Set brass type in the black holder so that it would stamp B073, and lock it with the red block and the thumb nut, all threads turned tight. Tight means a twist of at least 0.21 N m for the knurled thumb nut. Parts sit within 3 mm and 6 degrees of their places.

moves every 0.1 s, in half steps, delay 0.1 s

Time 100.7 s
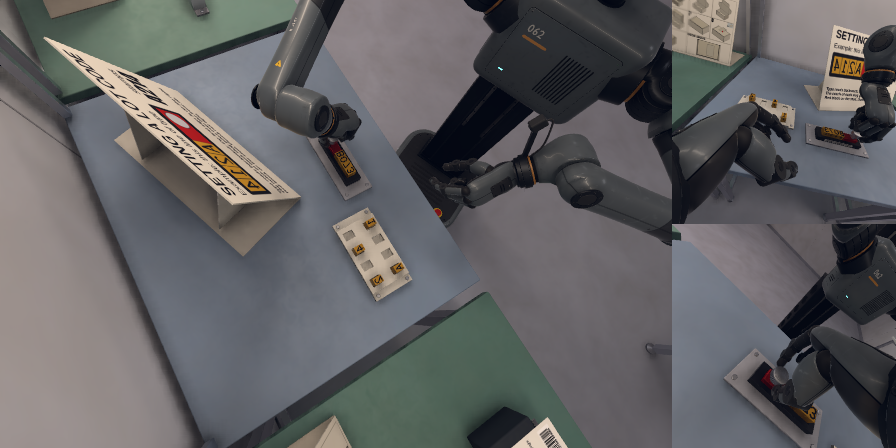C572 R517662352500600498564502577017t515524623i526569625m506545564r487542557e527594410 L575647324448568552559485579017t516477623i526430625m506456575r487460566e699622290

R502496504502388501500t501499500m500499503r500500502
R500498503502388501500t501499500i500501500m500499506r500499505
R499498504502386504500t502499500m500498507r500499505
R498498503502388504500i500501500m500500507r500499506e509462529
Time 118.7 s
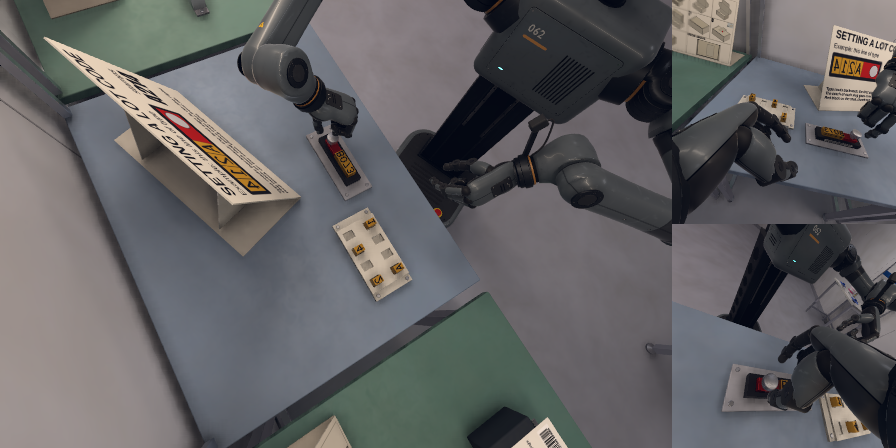C572 R516651353502600499600498507031t517514624i526579625m506543575r487540566e526595424 L575647324448568552559485579017t516477623i526430625m506456575r487460566e699622291

R479470536504530488500
R476476537505532486500
R477476535505532486500
R479474536505532486500
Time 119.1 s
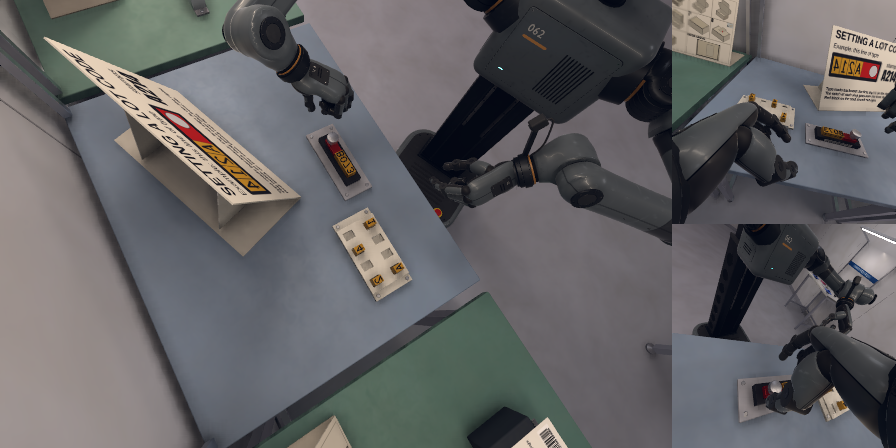C572 R511643361512599500598488482036t517510624i527582625m506543575r487540566e526594433 L575647324448568552559485579017t516477623i526430625m506456575r487460566e699622291

R479472536505532486500
R479474536505532486500
R479476536505532486500
R479476536505530486500
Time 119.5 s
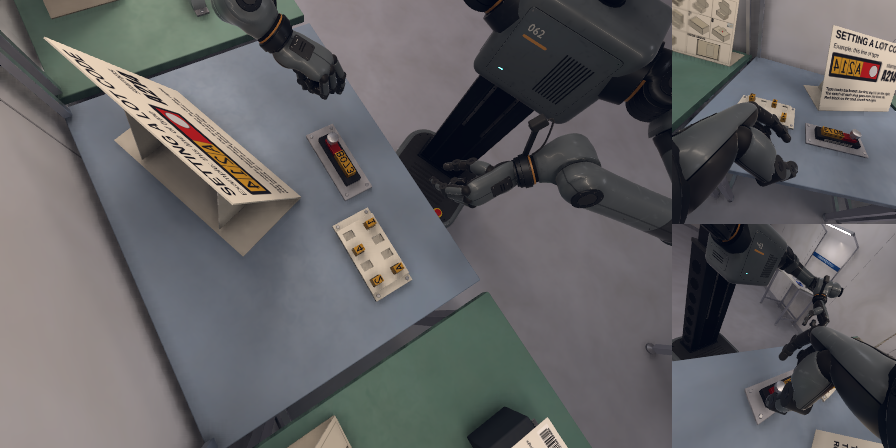C572 R506637369522598500589480458036t517510624i527582625m506543575r487540566e527594441 L575647324448568552559485579017t516477623i526430625m506456575r487460566e699622290

R483478530503526490500
R488484521502518494500
R493492513502510497500
R497498505501504498500
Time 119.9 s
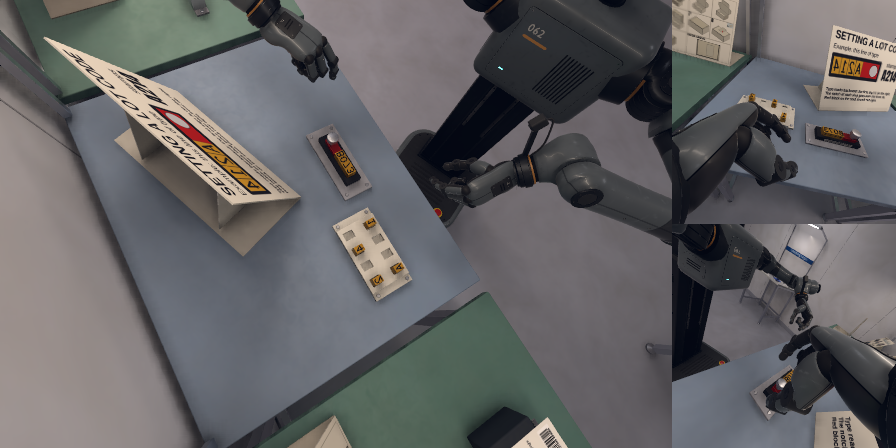C572 R504634374527596498581476446036t517510624i527582625m506543575r487540566e529594445 L575647325448568552559485579017t516477623i526430625m506456575r487460566e699622290

R500500500
hold
hold
hold
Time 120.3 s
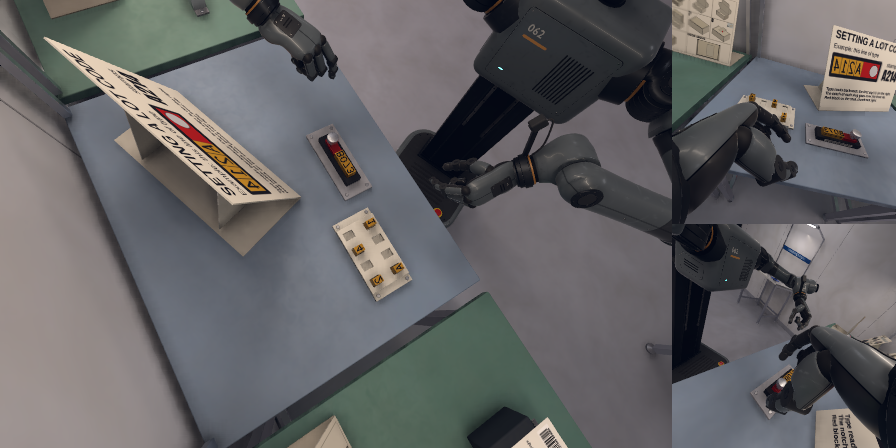C572 R504634374528596498580476446036t517510624i527582625m506543575r487540566e529594446 L575647324448568552559485579017t516477623i526430625m506456575r487460566e699622291

hold
hold
hold
hold
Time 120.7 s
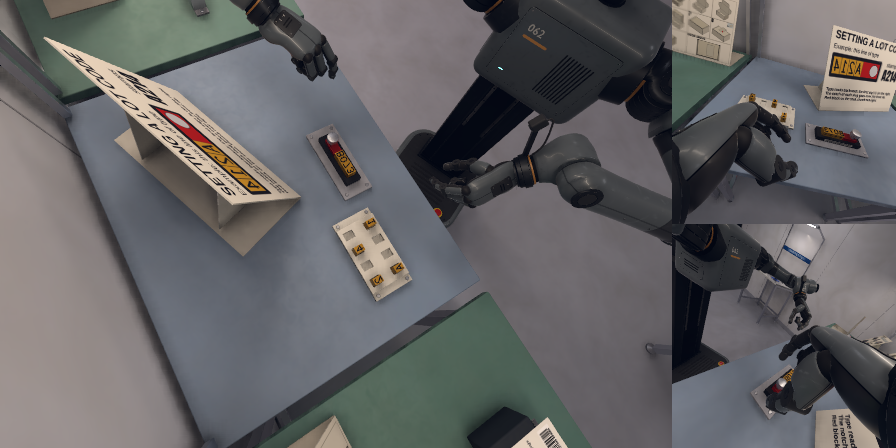C572 R504634374528596498580476446036t517510624i527582625m506543575r487540566e529594446 L575647324448568552559485579017t516477623i526430625m506456575r487460566e699622291

done
